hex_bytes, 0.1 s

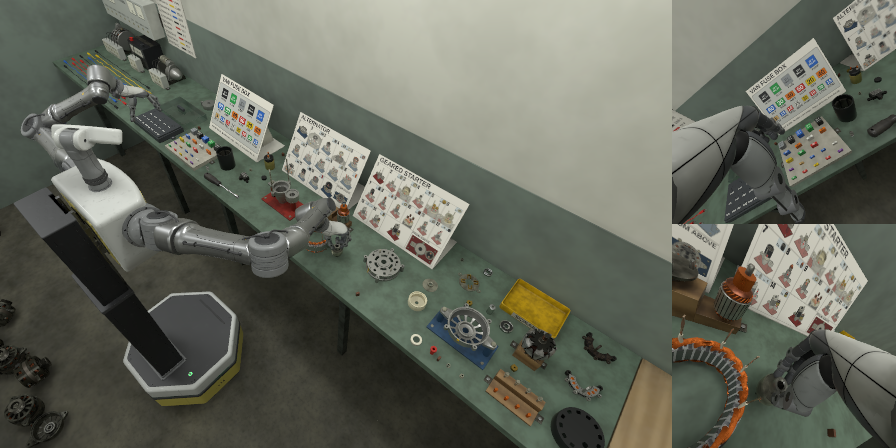R 24 1187 917, 4 99 -12, 95 0 31, 18, tips 15 31 135, 27 66 136, 7 66 135, -11 45 62. L -822 949 1454, 0 100 0, -66 0 -75, 104, tips 9 10 133, 25 -112 135, 6 -113 135, -11 -113 131. Base. Camera 1254, 1 76 66, 100 -2 0

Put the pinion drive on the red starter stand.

7DD7FE702800800800F7E80D81C7F47FC7EE8068027ED7FE800800800800800800800800800000800800800800800800800800800800800800800800800
